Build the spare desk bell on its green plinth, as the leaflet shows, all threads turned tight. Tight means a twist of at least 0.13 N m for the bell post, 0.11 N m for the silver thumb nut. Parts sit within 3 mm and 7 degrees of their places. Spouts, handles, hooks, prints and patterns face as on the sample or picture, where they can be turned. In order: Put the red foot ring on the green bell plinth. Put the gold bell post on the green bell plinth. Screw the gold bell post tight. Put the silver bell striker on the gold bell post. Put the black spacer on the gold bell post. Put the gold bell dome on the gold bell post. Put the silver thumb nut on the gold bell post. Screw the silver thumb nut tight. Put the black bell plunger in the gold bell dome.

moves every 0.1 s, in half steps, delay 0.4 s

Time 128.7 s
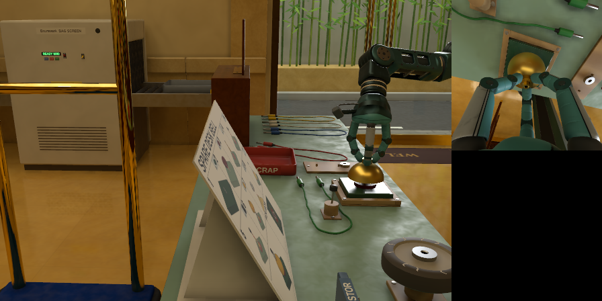C517 R588583512500600500528500596018t500483653i515508652m485509652e657525546

R501500502t500510495i484494492m516493491
Rt500504498i493498497m507497497
Rt500499500i501500500m499500500
Rt500499500
R500498500t500499500i501501500m499501500
Rt500498500i502501500m498501500
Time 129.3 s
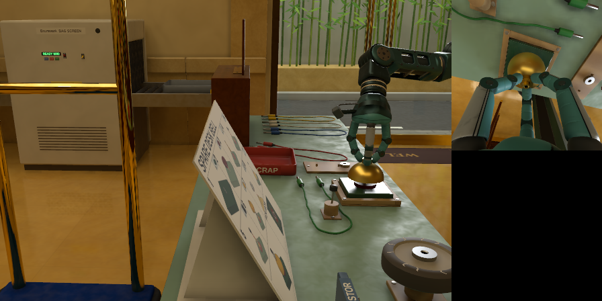C517 R588583512500600500528500596018t500483652i515508652m485509652e657525546

Rt500496500i504502500m496502500
R500500500t500493500i506504500m494503500
hold
hold
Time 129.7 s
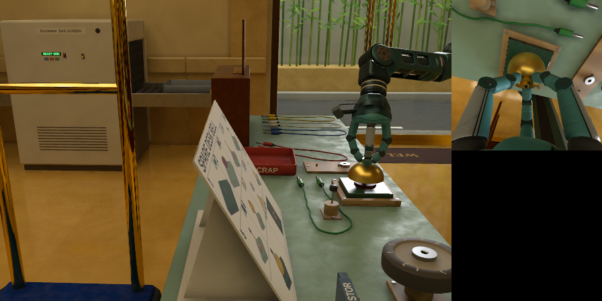C517 R588583512500600500528500596023t500480653i517510653m483510653e657525546

hold
hold
hold
hold
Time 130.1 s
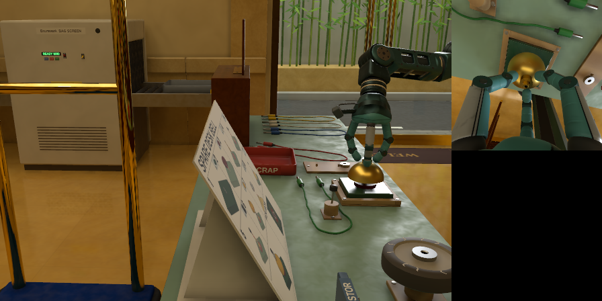C517 R588583512500600500528500596035t500473653i522513653m478513653e657525546

R500498500
R500488500
R500474500
R502462506498490508500
R504458517495476521500
R507466532496458537500
R506476542498442550500
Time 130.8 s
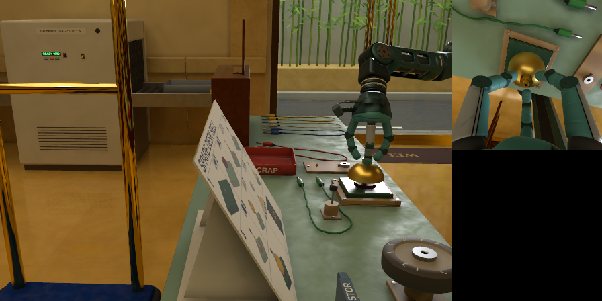C517 R588580512500600500528500596037t500473653i523513653m477513653e657525546

R508488550506430559500
R505498554516424562500
R504504553529422560500
R503506551542424558500
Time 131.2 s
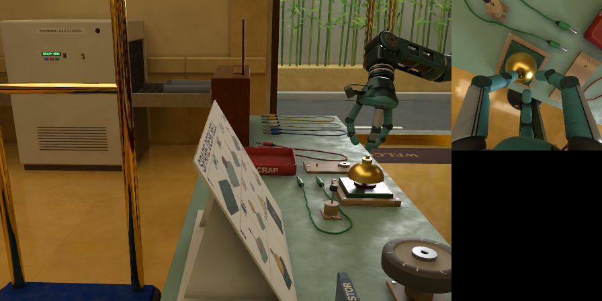C517 R588573517480598495505506600037t500473653i523513653m477513653e662530549

R502506549553426553500
R501506548563430547500
R503506547571432537500
R503506547577434528500
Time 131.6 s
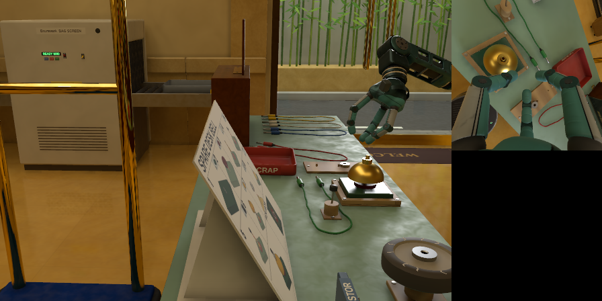C517 R588572528444582487452481586037t500473653i523513653m477513653e674539557

R500506546580436518500
R499506544583436509500
R498510543583434497500
R498514543579432488500
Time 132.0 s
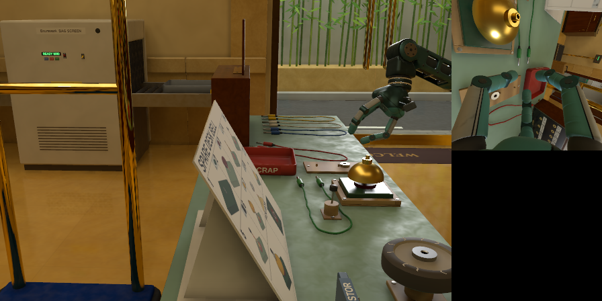C517 R588573539427567487433433532037t500473653i523513653m477513653e681542558

R496518541575430478500
R496524541571426469500
R494530538560424460500
R495536532550424452500
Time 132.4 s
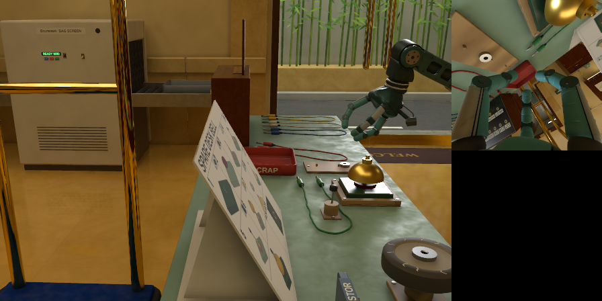C517 R589575549430570492439434457037t500473653i523513653m477513653e681542556

R495540525538428450500
R496542519528434449500
R496538512517444454500
R497534507509456463500
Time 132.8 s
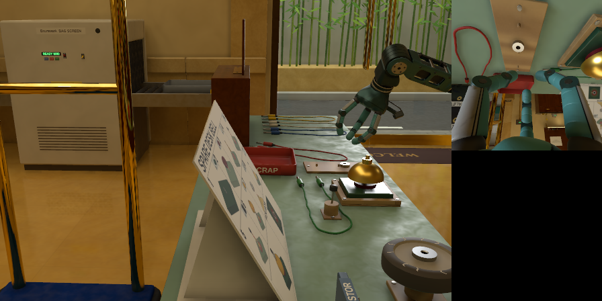C517 R588582558454589496468479407037t500473653i523513653m477513653e675539554

R499526503504470473500
R501516502500482483500
R500508500500492493500
R500502500
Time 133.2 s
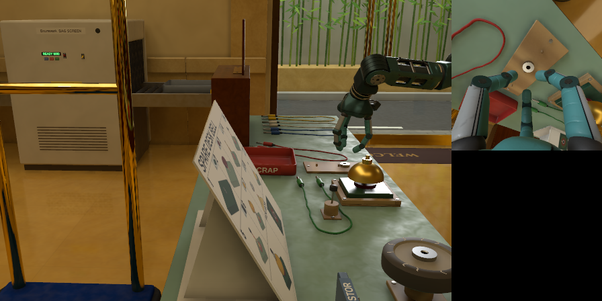C517 R588592562492600500515501401037t500473653i523513653m477513653e661530553

hold
R500500500500500500500
R500500500
R500500500
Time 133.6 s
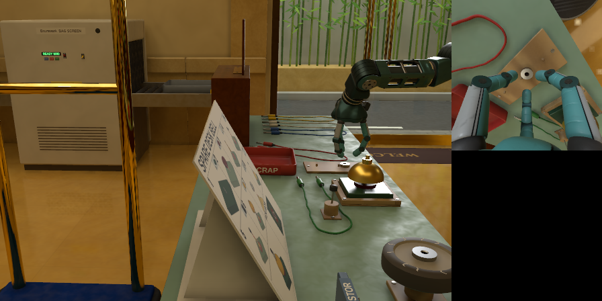C517 R589594562500600500523500403037t500473653i523513653m477513653e658527553

R500510500
R499520498
R499528498
R499534498
R500530500
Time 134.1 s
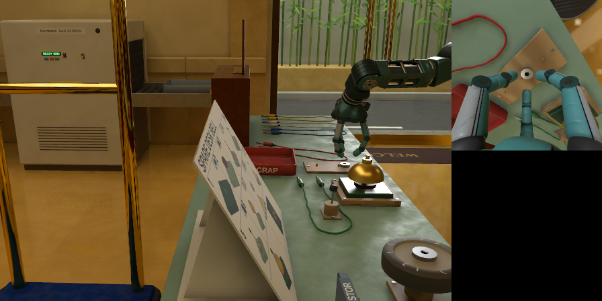C517 R589594562500600500523500403037t500473653i523513653m477513653e657527553

R500522500
hold
R500502500
hold
